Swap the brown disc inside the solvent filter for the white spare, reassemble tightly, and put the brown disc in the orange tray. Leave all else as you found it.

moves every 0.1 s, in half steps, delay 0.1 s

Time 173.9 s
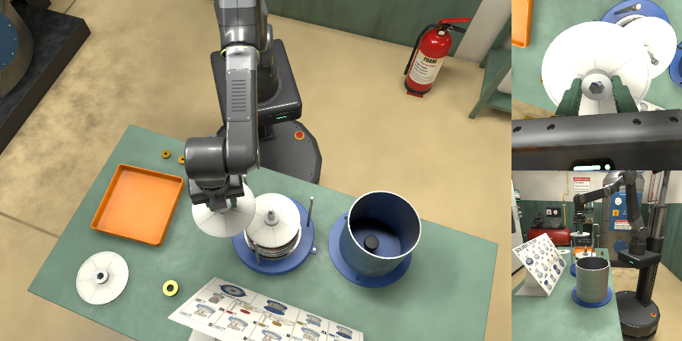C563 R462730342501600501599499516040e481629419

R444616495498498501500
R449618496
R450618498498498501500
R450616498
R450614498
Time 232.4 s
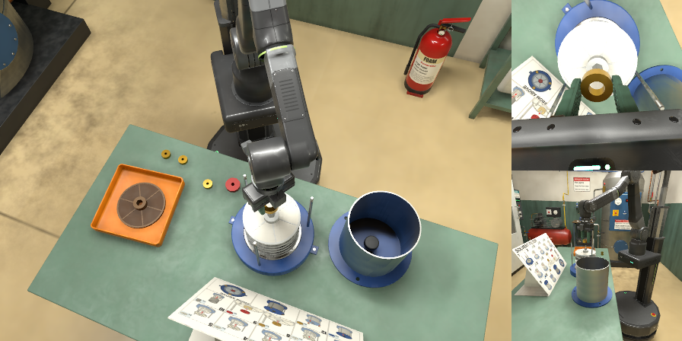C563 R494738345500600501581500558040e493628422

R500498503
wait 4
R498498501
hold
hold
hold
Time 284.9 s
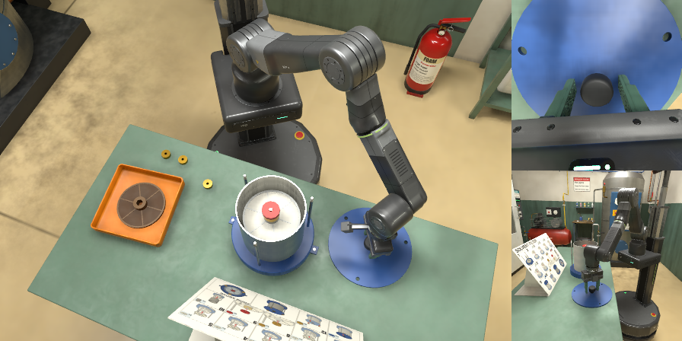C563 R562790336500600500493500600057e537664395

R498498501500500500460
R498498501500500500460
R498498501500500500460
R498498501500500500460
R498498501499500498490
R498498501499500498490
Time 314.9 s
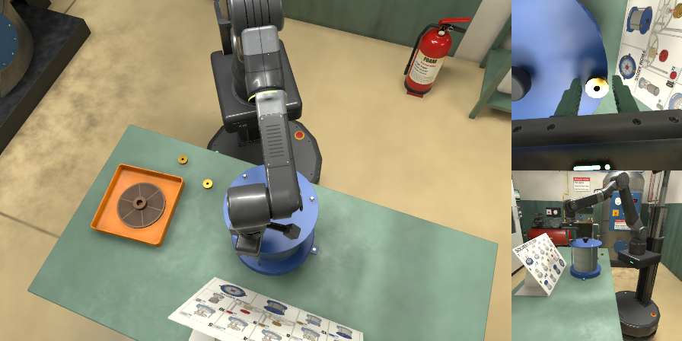C563 R484735322500600500503500400041e491637405

R498498501500384500500
R500498503500382500500
R501498502502382499500
R501500502502384499500
R500500503500384500500
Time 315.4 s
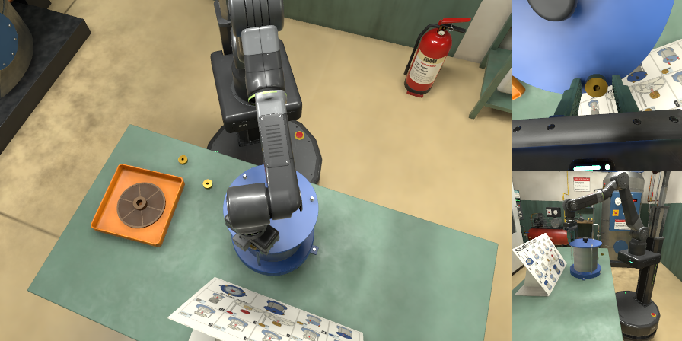C563 R484735322500600500590500457041e491637405

R500498503500382500500
R500498503500382500500
R501500502500384500500
R500498503500384500500
R500498503500382500500
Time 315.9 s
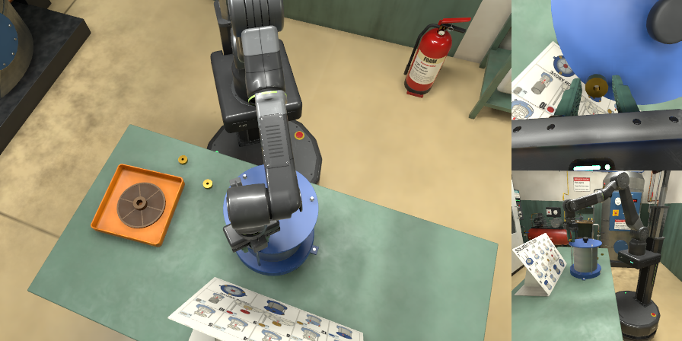C563 R484735322500600500579500561041e491637405

R500498503500382500500
R501498502500384500500
R501498502500384500475
R500500503500382500500
R500500503500390500500
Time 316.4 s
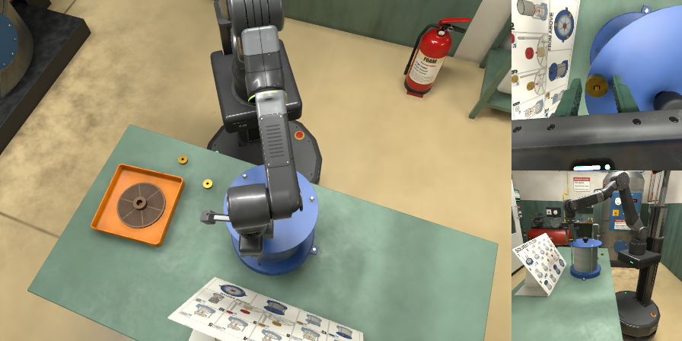C563 R484735322500600500481500598041e491637405

R498498501500432500500
R500498500500476500500
hold
hold
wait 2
R500498503500550500500
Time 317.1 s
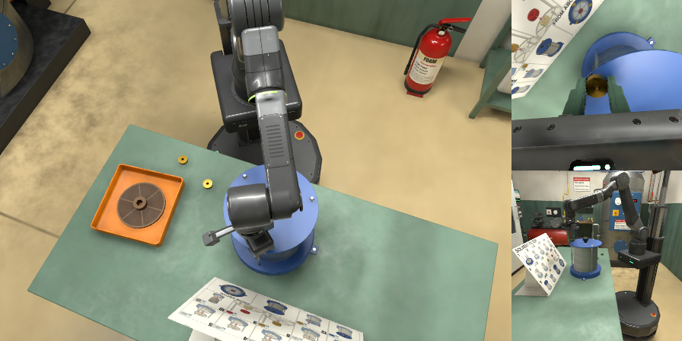C563 R484735322500600500452500588027e491637405

R500498503500598500500
R500498503500616500500
R500498503500618500500
R500498503500618500500
R500498503500616500500
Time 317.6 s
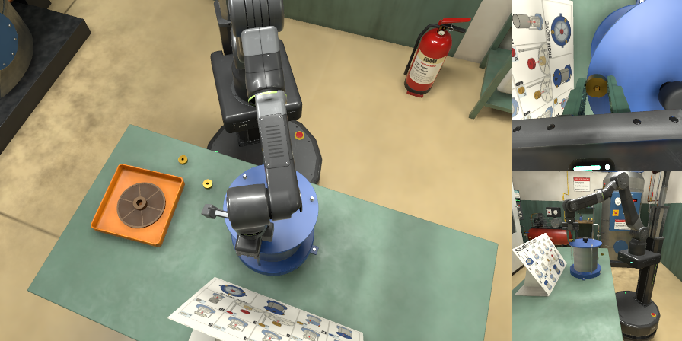C563 R484736322500600500540500592027e491637405

R500498503500616500500
R500498503500618500500
R500498503500618500500
R500498503500618500500
R500498503500618500500
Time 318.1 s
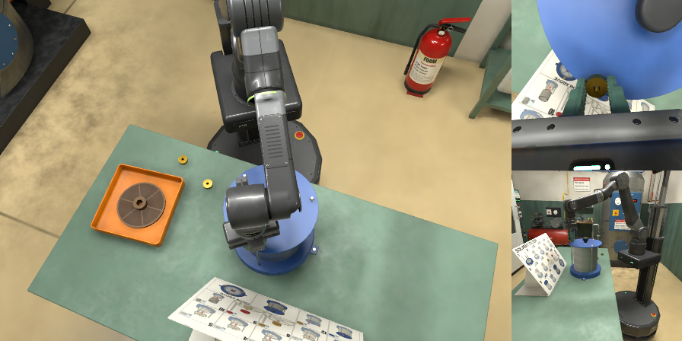C563 R484736322501600500600499506027e491637405

R500498503501616502500
R501498502501616502500
R501498502500618500500
R501498502498618501500
R501498502501618502500
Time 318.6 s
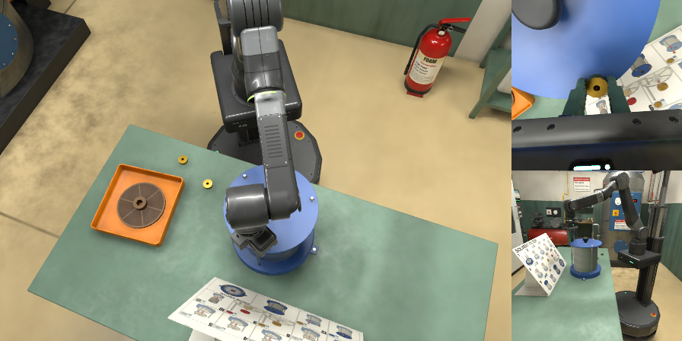C563 R484736322501600500550500413027e491637405

R501498502500618500500
R501498502500616500500
R501498502500616500500
R501498502500618500500
R501498502500618500500
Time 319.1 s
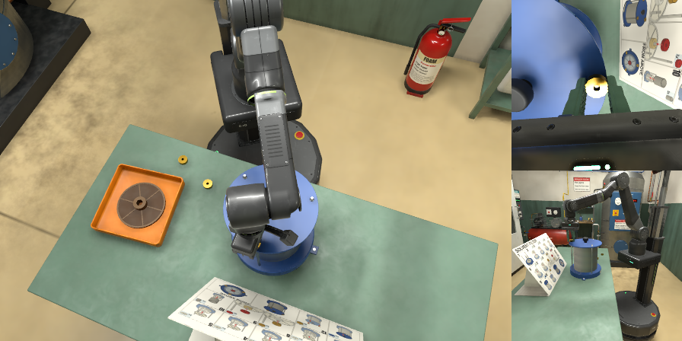C563 R484736322500600500445500416027e491637405

R501498502500608500515
R501498502500568500514
hold
R501498502500504500500
hold
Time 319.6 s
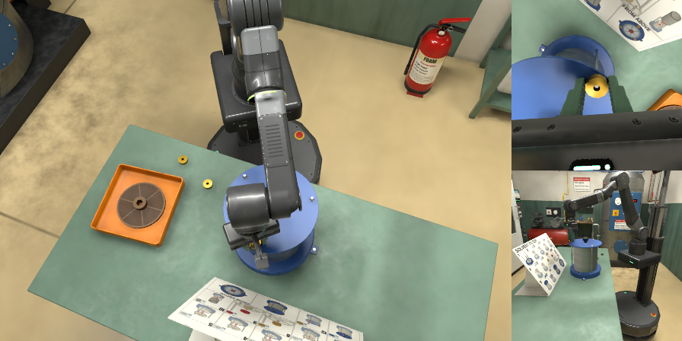C563 R484736322500600500406500465042e491637405

hold
R500498503500492500500
R500498503500450500500
R498498501500406500500
R498498501500388500500
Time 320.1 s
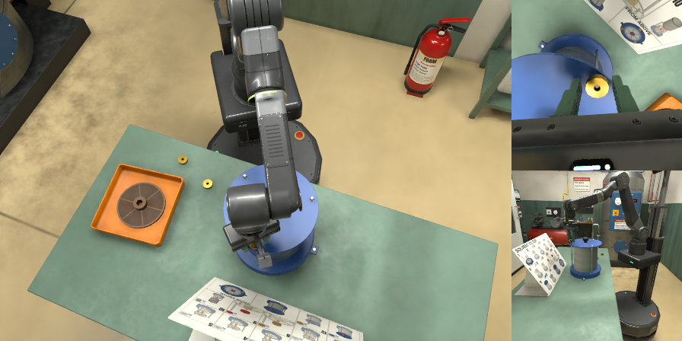C563 R484736322500600500418500443041e491637405

R500500503500384500500
R501500502500382500500
R501498502500382500500
R500498503500384500500
R500498503500384500500
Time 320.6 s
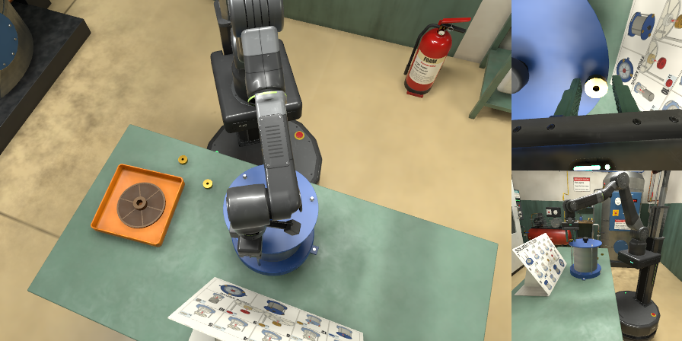C563 R484736322500600500513500401041e491637405

R500498503500382500500
R501498502500382500500
R501498502500384500500
R501498502500384500500
R500500503500382500500
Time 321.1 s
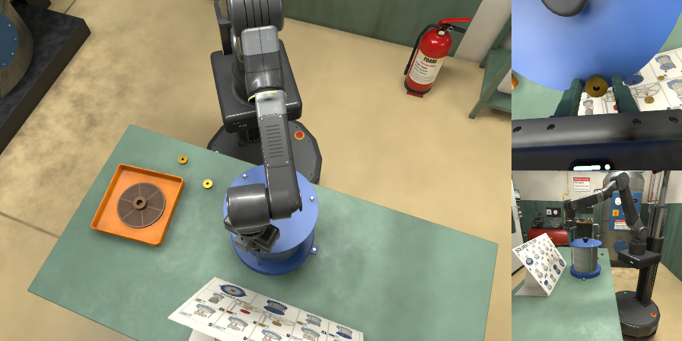C563 R484736322500600500594500467041e491637405

R500500503500382500500
R500498503500384500500
R500498503500384500500
R500498503500382500500
R501498502500382500500
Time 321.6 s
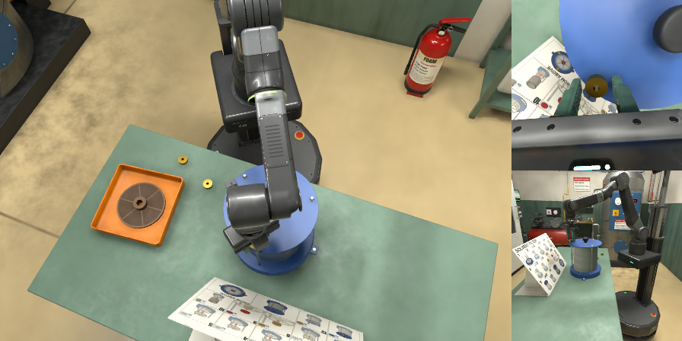C563 R484736322500600500572500569041e491637405

R501498502500382500500
R500498503500384500475
R498498501500384500500
R498498501500390500500
R501500502500432500500
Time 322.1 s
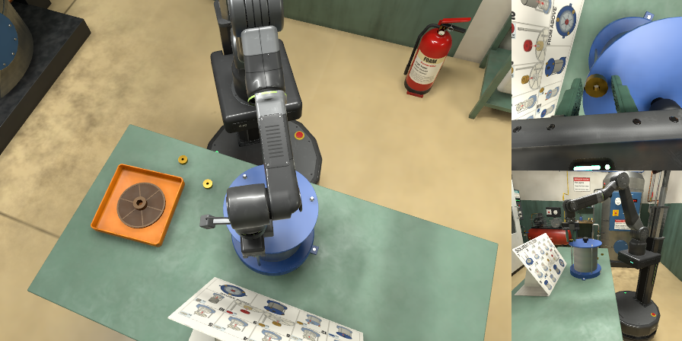C563 R484735322500600501471499596028e491637405

R501500502500476500500
hold
hold
hold
hold
R501500502500550500500
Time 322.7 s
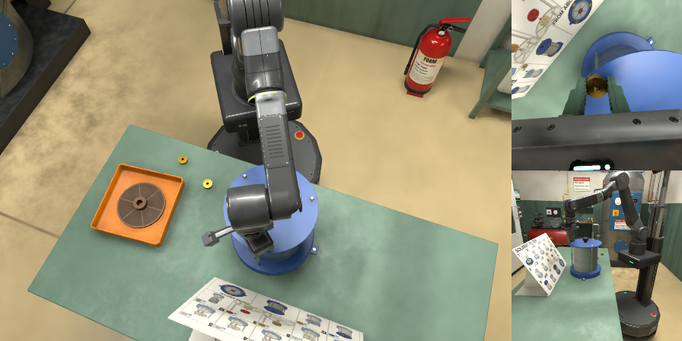C563 R484735322500600501452499588027e491637405

R501500502500598500500
R501500502498616501500
R501500502498618501500
R501500502500618500500
R501500502500616500500
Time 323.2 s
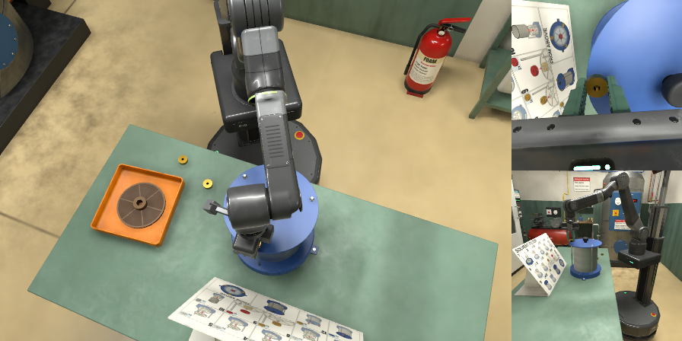C563 R484735322500600500550500587027e491637405

R501500502500616500500
R501500502500618500500
R501500502500618500500
R501500502498618501500
R501500502498618501500
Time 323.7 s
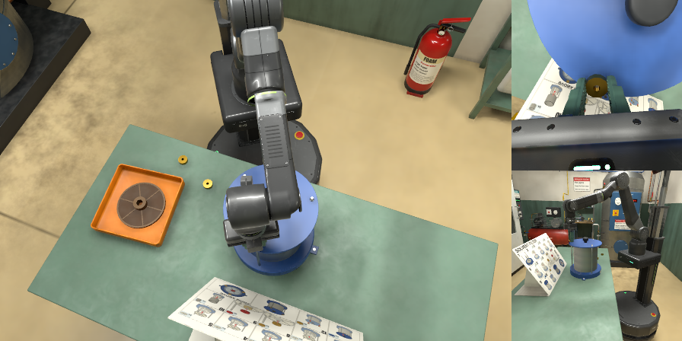C563 R484736322500600500600500494027e491637405

R501500502500616500500
R501500502500616500500
R501500502498618501500
R501500502498618501500
R501500502500616500500
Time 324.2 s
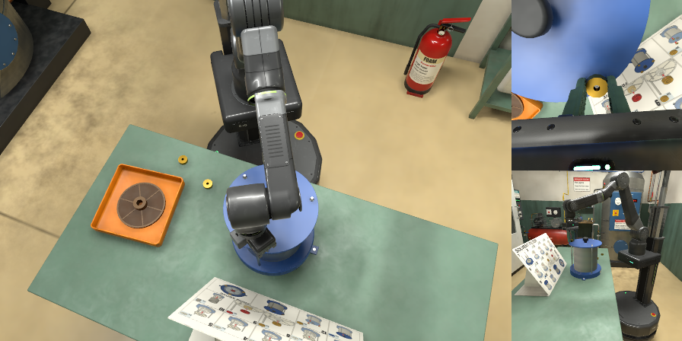C563 R484736322500600500540500408027e491637405

R501500502500616500500
R500500503500618500500
R500500503500618500500
R500500503500618500500
R500500503500618500500
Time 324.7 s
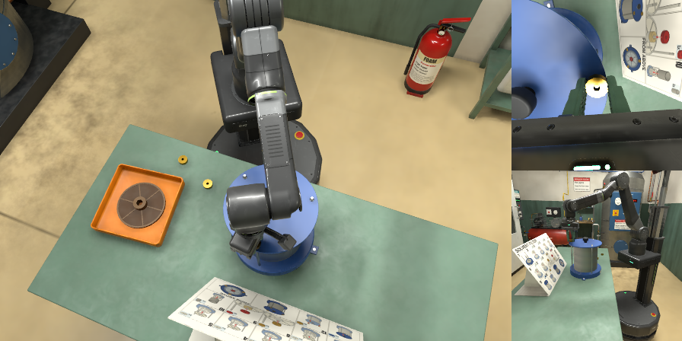C563 R484736322500600500436500423027e491637405

R500500503500610500500
R501500502500568500500
R501500502500524500500
hold
hold
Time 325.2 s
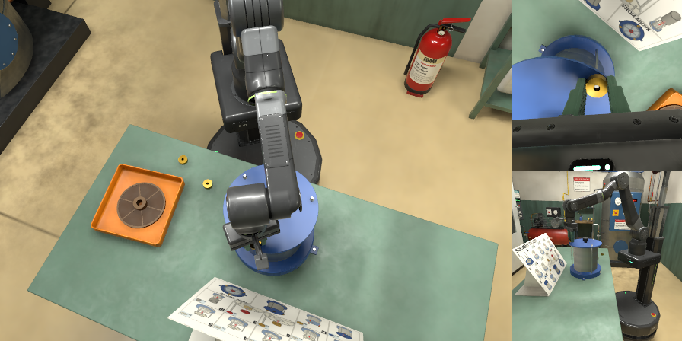C563 R484736322500600500406500465027e491637405

R500500503500500500520
hold
hold
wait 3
R501494502
R501474502500498500500
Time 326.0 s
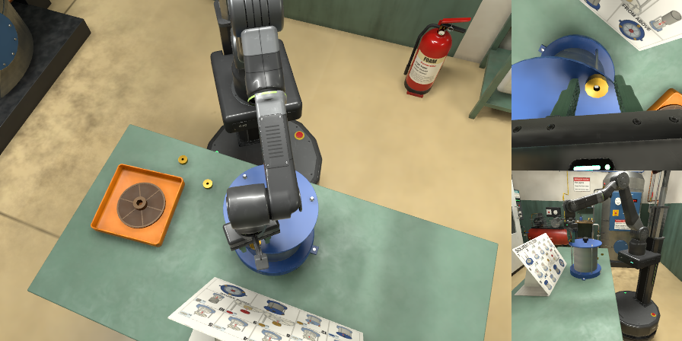C563 R484736322500600500406500465047e491637405

R496454508500494500500
R477448535500478500500
R456450564500464500500
R443456586500458500500
R436464597500456500500
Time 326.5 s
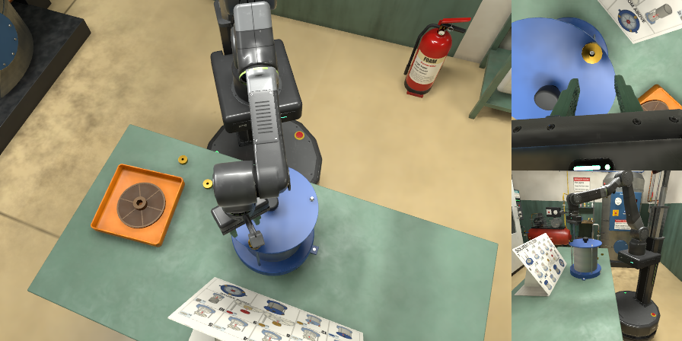C563 R476723334500600500417500445047e487629419

R434470598500454500500
R432476599500454500500
R432488599501452502500
R432504602501450502500
R436526597501448502500
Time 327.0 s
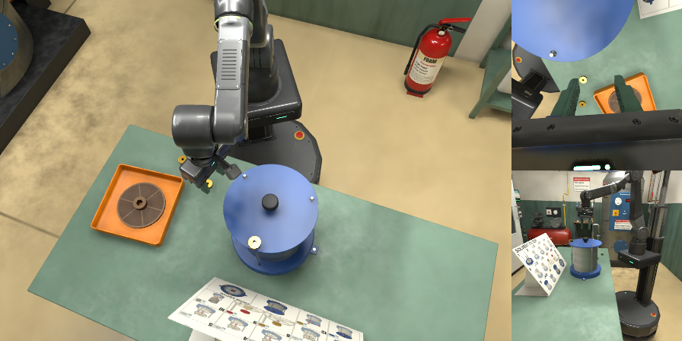C563 R457719360500600499449499414047e481621441

R439546592501448502500
R445566582503450500500
R449580574502454499500
R454590568500454500500
R457592566500454503500
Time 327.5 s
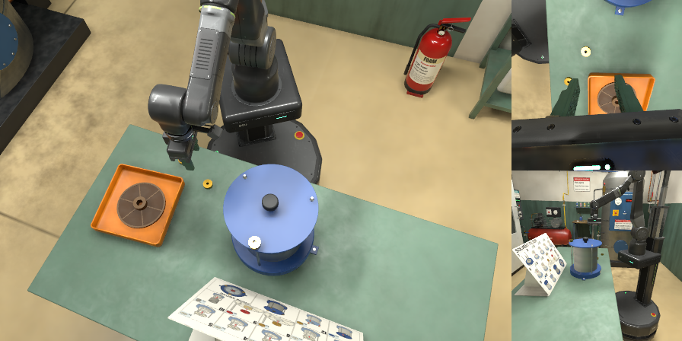C563 R442738382501600500493500400047e477621444

R457592566501456502500
R456592564501456502500
R457594563500456500500
R458592564500456500500
R460588563500456503500
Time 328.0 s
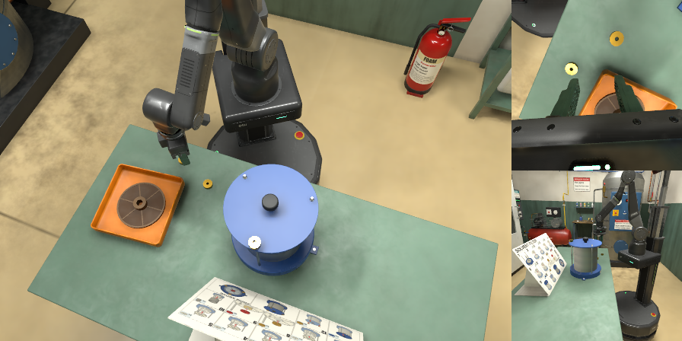C563 R430764399501600500534500406047e465626431

R462582559500460503500
R471564545501470502500
R482542529500480500500
R492520513500490500500
hold
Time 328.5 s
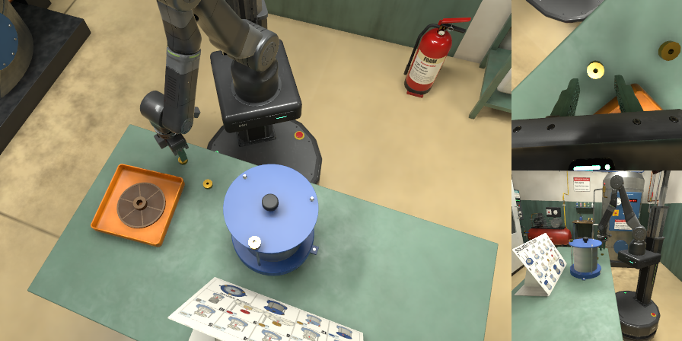C563 R423779409501600500556499417047e452633421

R501498502
hold
hold
hold
R503500498
hold
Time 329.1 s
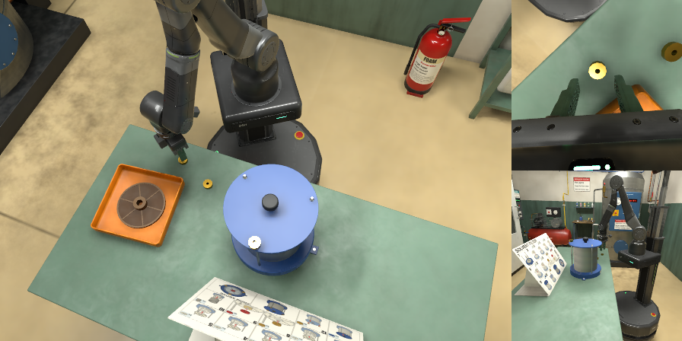C563 R423779409501600500556500417047e452633421

hold
hold
R501518502498498501500
R501536502
R503548500
R503550500
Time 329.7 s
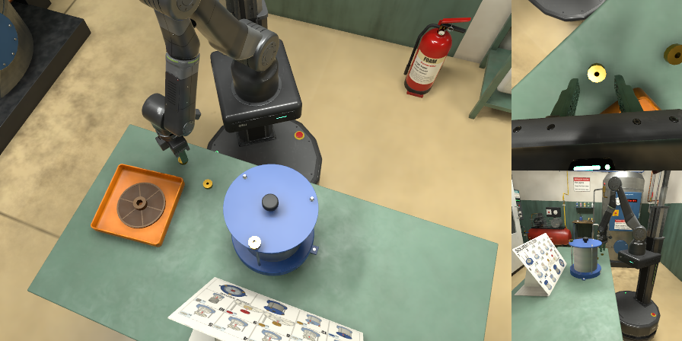C563 R423784409500600500557500418047e447638415

R501540502
R501528502
R501514502
hold
hold
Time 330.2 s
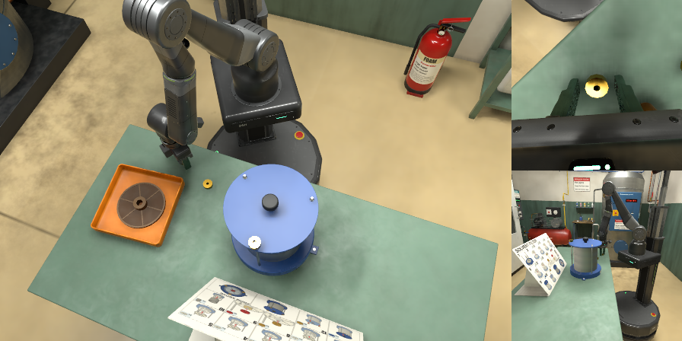C563 R423793409500600500557500418047e443643409

R502498499500500500467
hold
hold
hold
hold
hold
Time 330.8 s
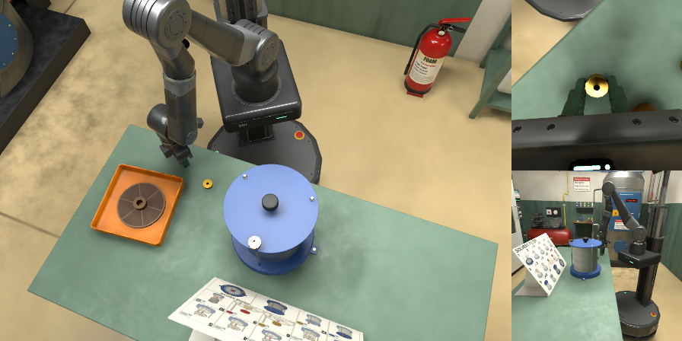C563 R423792409500600500557500418027e443643409

hold
hold
R501474502
R504450499500494500500
R520436490500464500500
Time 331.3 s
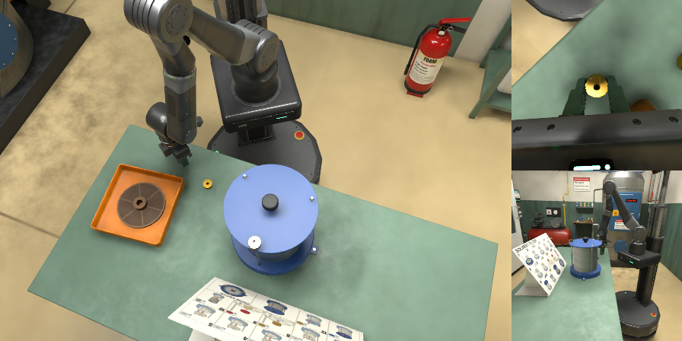C563 R423787409500600500558499419027e447639414

R535434473500428500500
R546436465500408500500
R549440462500400500500
R551444461500396500500
R551444461500396500500
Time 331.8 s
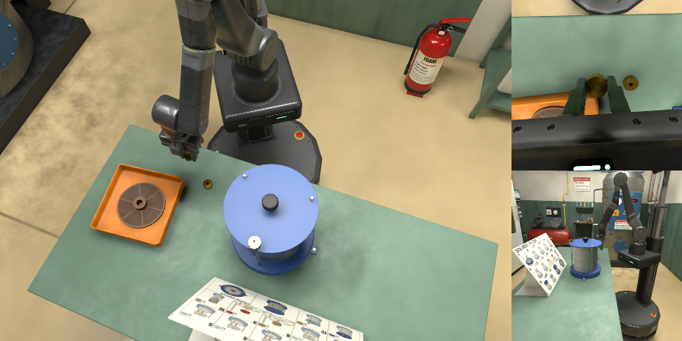C563 R435771400500600500599500489027e465628425

R551444461500396500500
R550444460499396498500
R550444460500396497500
R551444461502394499500
R551444461500394500500
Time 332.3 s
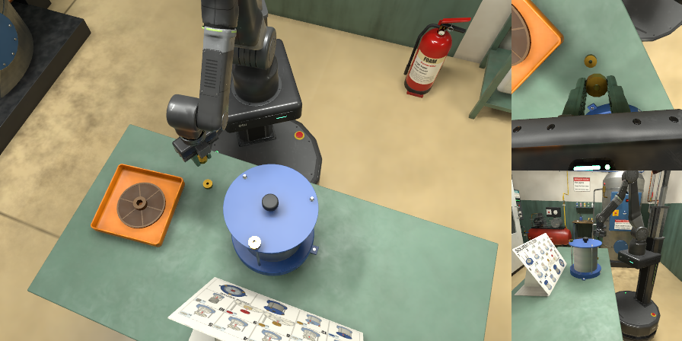C563 R449755389500600501564500577027e477622436

R551444461499396498500
R550444460499396498500
R550446460500396500500
R551444461500396500500
R551444461500396497500
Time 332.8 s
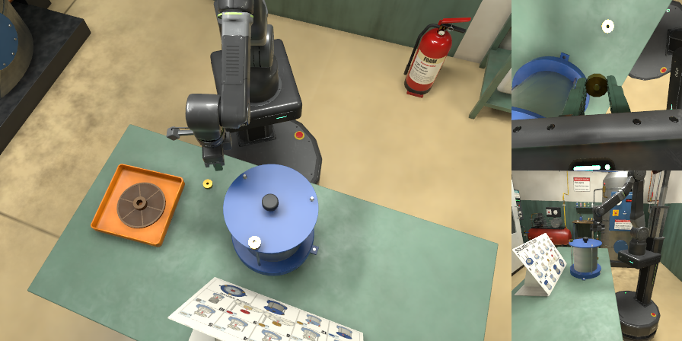C563 R462740378499600500471500596027e483620444

R550444460500396497500
R550446460500394500500
R549450462500394500500
R546462465499402498500
R533494475499430498500
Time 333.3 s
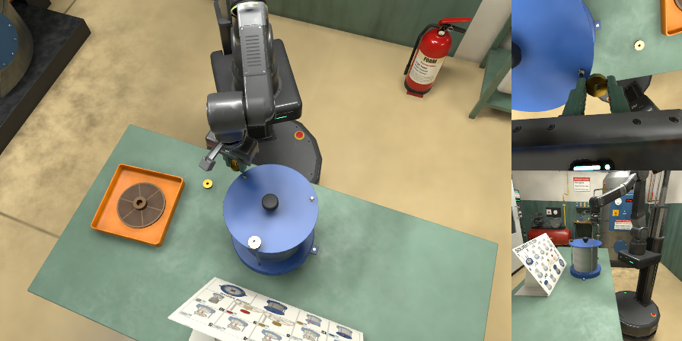C563 R476727367499600500404500530027e485620446

R518524487500462500500
R506524495500486500500
hold
hold
R500498503500500500500
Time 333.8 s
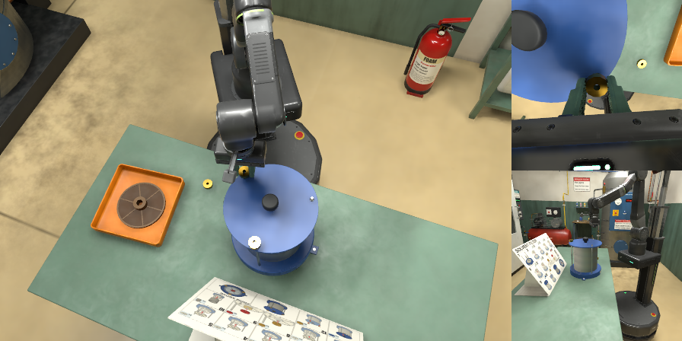C563 R478730365500600500401500513027e486621442

R500500503
R501510502
R501520502
R501520502
R500516503
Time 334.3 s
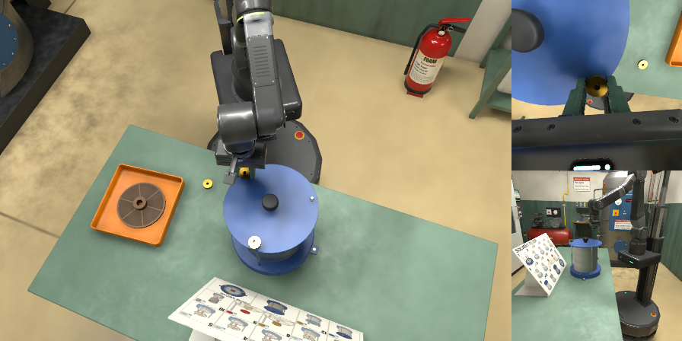C563 R478733365499600500401499513027e487621441

R500512503
hold
R500512503
hold
R500510503
R500496503
R500482503
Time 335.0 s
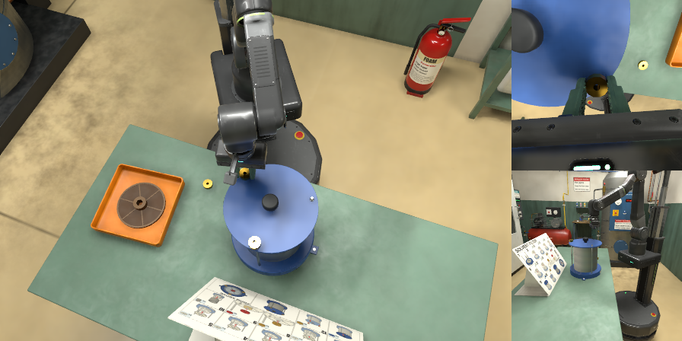C563 R478733365499600500401499513027e487621441

R498480501
hold
hold
R501498502
R501498502
hold
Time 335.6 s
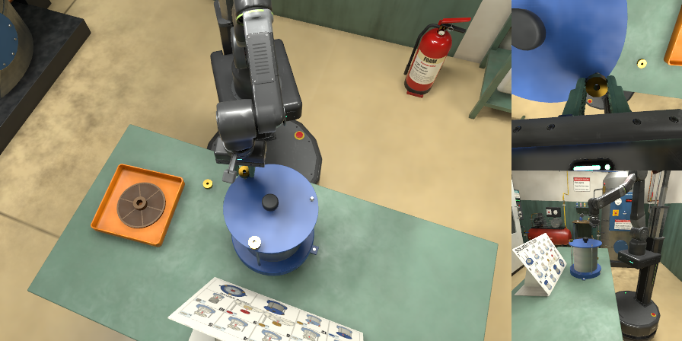C563 R478731366500600500401500513027e486621442

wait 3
R500508503
R500518503
R498520501
R498516501
hold
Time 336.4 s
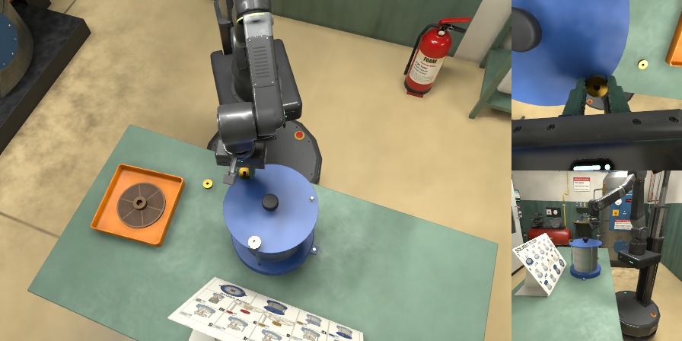C563 R478734366500600500401499513027e487621440

R501502502
hold
hold
R501502502500550500500
R501502502500600500500
R501502502500618500500
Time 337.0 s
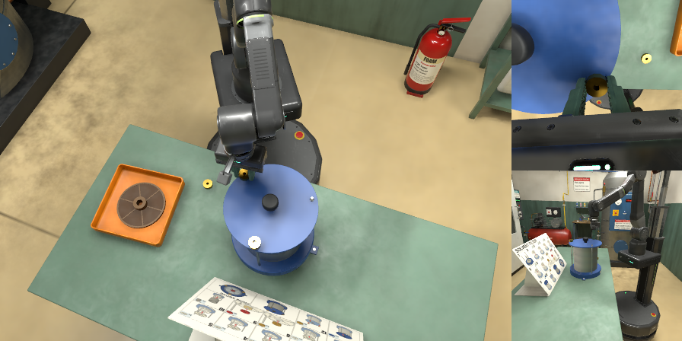C563 R478735366500600500412500547027e487621440

R501502502500618500500
R501502502500620500500
R501502502500620500500
R501502502500620500500
R500502503500620500500
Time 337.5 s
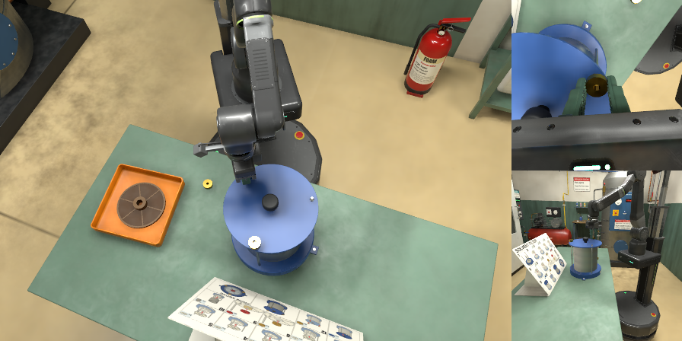C563 R478735366500600500503500600027e487621440

R500500503500620500500
R500500503500620500500
R501500504500620500500
R501500504500620500500
R501500504500620500500
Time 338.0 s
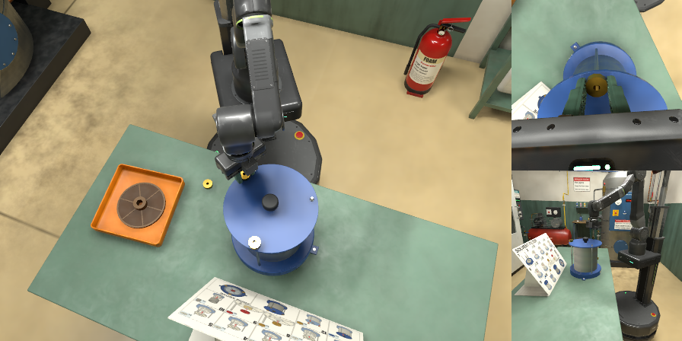C563 R478735365501600500591500541027e486621440

R501500504501620502500
R501500504501618502500
R501500504500618500500
R502500503500620500500
R502500503501620502500
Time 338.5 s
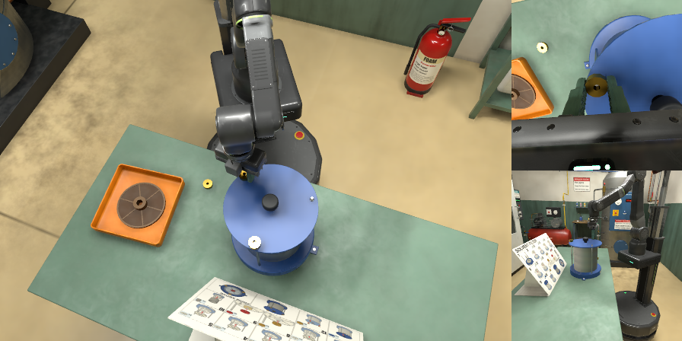C563 R478735365500600500576500436027e486621440

R502500503500618500500
R502500503500618500500
R502500503500620500500
R502500503500620500500
R502498503500618500500
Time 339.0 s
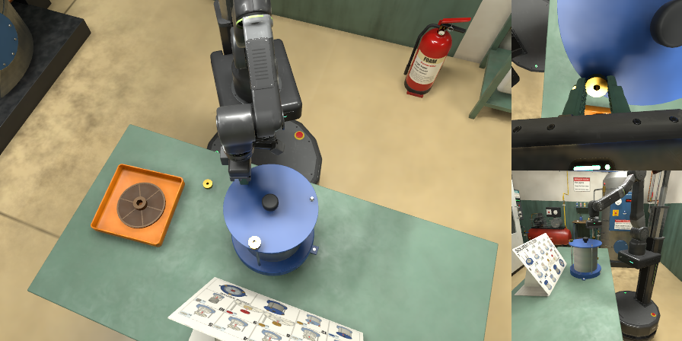C563 R478735366500600500476500403027e486621440

R502498503500618500500
R502498503500620500500
R504498502500612500515
R503498500500570500514
hold
